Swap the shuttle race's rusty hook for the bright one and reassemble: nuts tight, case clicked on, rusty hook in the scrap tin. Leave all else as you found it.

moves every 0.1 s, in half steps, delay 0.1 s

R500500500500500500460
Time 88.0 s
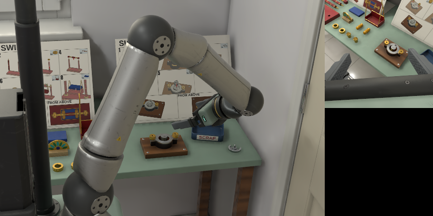C529 R525697590437554556560487579110e499611522

R497500510497508500460
R490500525494518498460
R481502544491526498461
R476506563491530498500
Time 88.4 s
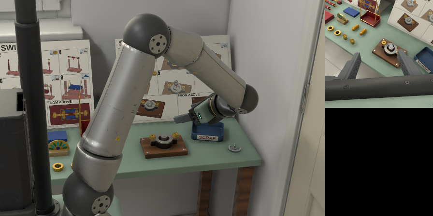C529 R523697595445557561569490572040e494610521

R470514579490532497500
R464522590490532497500
R464538590488534498500
R468556585488534498500
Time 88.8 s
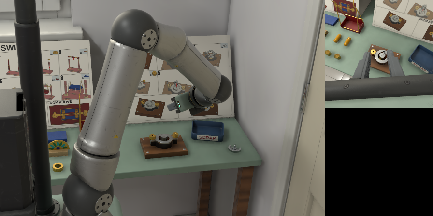C529 R516703614461563568584494553031e489609525

R472572571490534499500
R481584554492534501500
R490584534492532501500
R496576517490530499500
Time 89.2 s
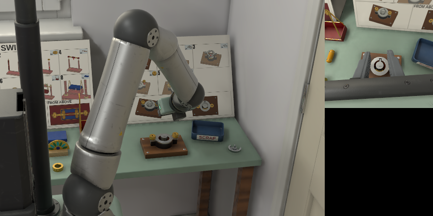C529 R512720627478568570595498532031e491613534

R499558504492522501500
R500540500496512502500
R501522498
hold
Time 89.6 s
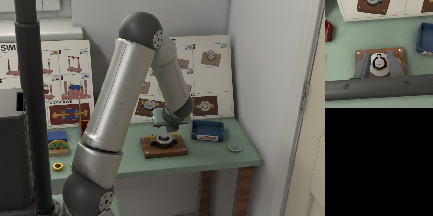C529 R511729627485570570598500521031e493616539

R500502500
hold
hold
R500506500
R500516500
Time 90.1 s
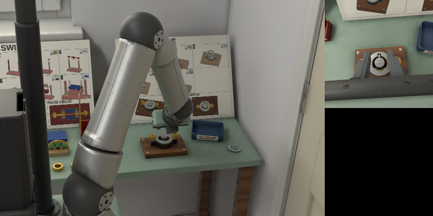C529 R511730627485570570598500521031e493616540

R499526502e503512521
R500532500
R498530499
R500520500
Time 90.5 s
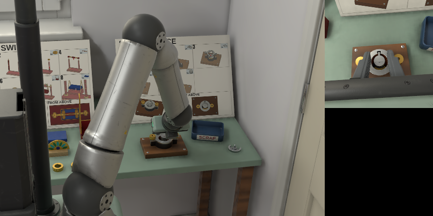C529 R511736627485570570598500521031e495619544

R500510500
R500504500
hold
R500500500500502500469
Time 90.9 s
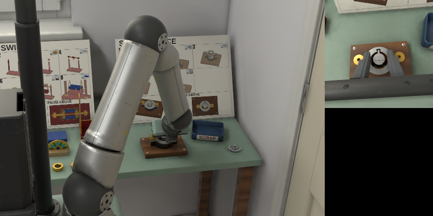C529 R511738627485570570598500521031e495620545

hold
hold
hold
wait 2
R500488500
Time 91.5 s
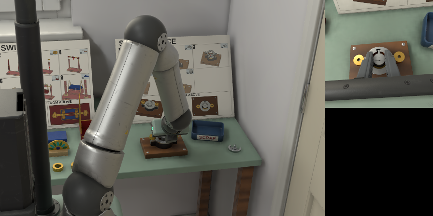C529 R511738627486570570598500520021e495620545

R498476499
R491462498
R480456496
R451468490
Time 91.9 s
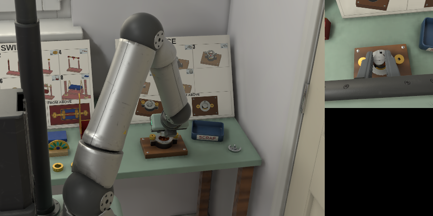C529 R509730627486570570598500520021e492615539

R422490484
R406510482
R407524480
R425544484499498502500
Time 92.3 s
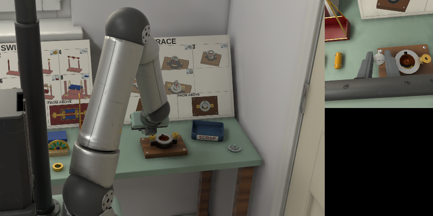C529 R490731623486570570598500520021e483612538

R446560489
R471562494
R490552497
R498536499
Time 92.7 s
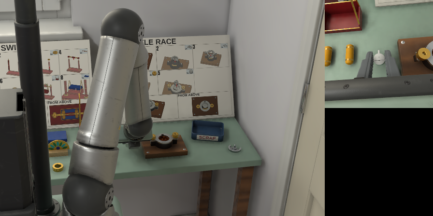C529 R483744621485570569598500521021e482618549

R500522500
R500510500
hold
hold
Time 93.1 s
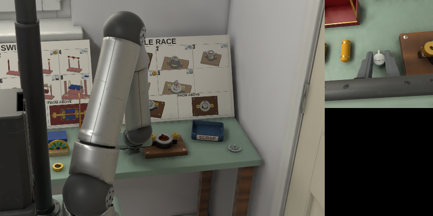C529 R483747621485570570598500521021e483620552

R500500500500500500510
hold
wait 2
R500498500
R500486500
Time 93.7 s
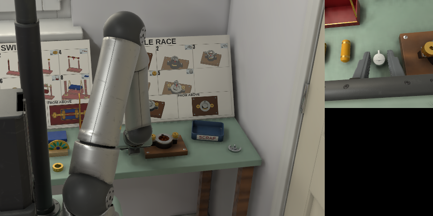C529 R483747621485570570598500521031e483620551

R500472500
R499470502491500498500
R500478500481500497500
R504480501477500496500
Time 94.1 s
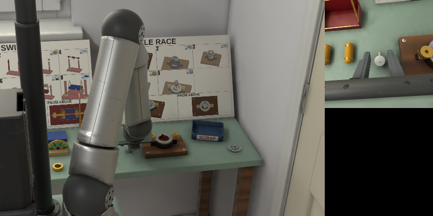C529 R483742621485573566598501521031e482616545

R503482500475500495500e539490462
R509484505480500493500e572500464
R518490507485502493500e595516470
R513488506487500497500e605526468
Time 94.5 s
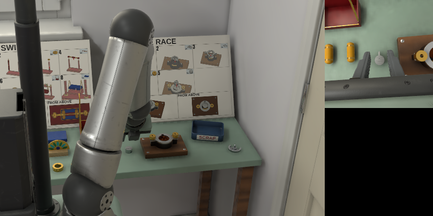C529 R484738622489584553598500521031e496616537

R510484503487500497500e584526474
R507486501486498498500e560522485
R507490504488498498500e542520493
R510492503488500498500e533518498
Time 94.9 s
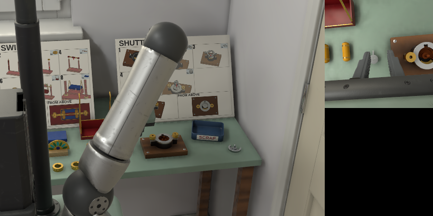C529 R487735622491589544598500521031e510620533

R510492503487500497500e527516502
R512492505486500498500e520514504
R516492503484502497497e515514507
R533494501468514494500
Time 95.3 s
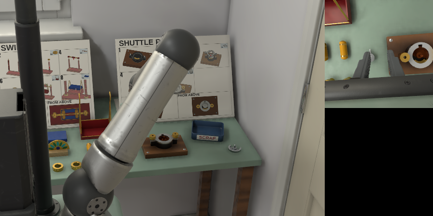C529 R490733623493593535598500520031e515624534

R551496501451532493500
R551498501452552499500
R541500500465568502500
R528504500482578503500
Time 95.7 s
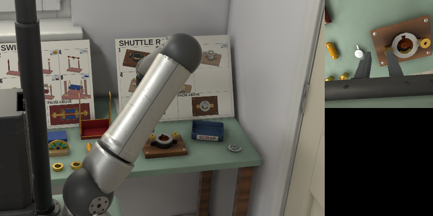C529 R499732623499600505600501491028e515630544

R514510502494580501500
R506506499498552499500
R502502501500518500500
R502500501
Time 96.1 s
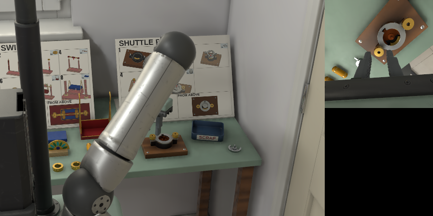C529 R502734623499600500585500447028e512629546

R500500500501500498500
hold
hold
R499488502
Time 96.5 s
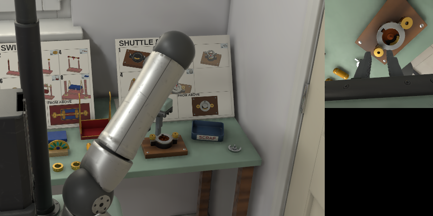C529 R502734623500600500585500447028e512629546

R499474502
R500464500
R501462498
R500468500
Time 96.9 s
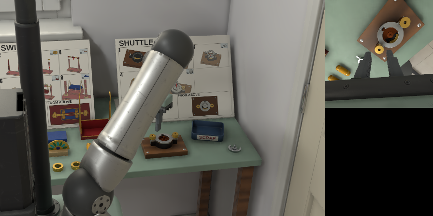C529 R502728623500600501585500447028e511626543

R500478500
R500490500
R500496500
hold
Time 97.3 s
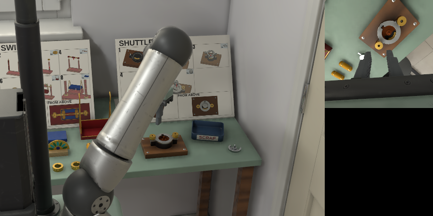C529 R502724623500600501585500447028e510625542

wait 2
R499502502
R494504508501502498500
R487508515507504495500
R479510522512506495500
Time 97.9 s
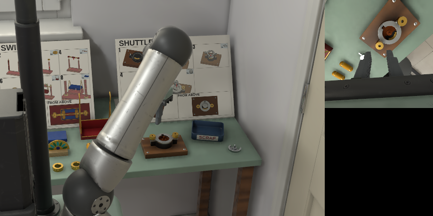C529 R501724625501600502584500446028e509625543

R471512528515508494500
R462514533518510494500
R453514541522512495500
R440514544527512499500
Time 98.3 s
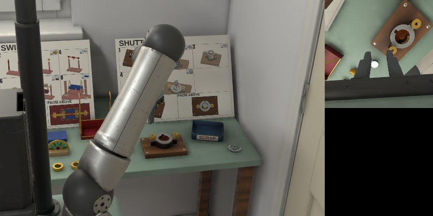C529 R494727631506599514580503441028e503624546

R426514545531510503500
R415510546533508507500
R413508542534504510500
R437508536535496505500
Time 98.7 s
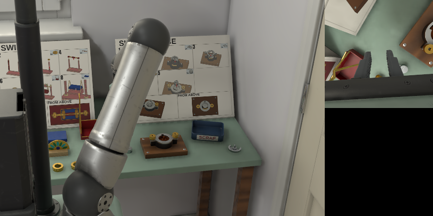C529 R477730642505593536576520438028e493622550

R488508527532482496500
R543506515527470483500
R577504502519464474500
R583502488513460472500
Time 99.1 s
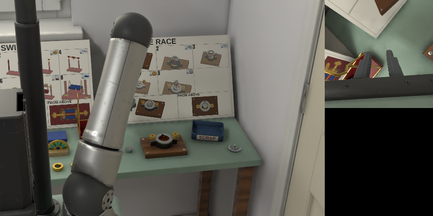C529 R478732646503583556586527456028e485619549

R576500480508462475500e471488491
R555496481504466485500e470492496
R529494493502474501500e472498505
R505494504494486516500e472504515
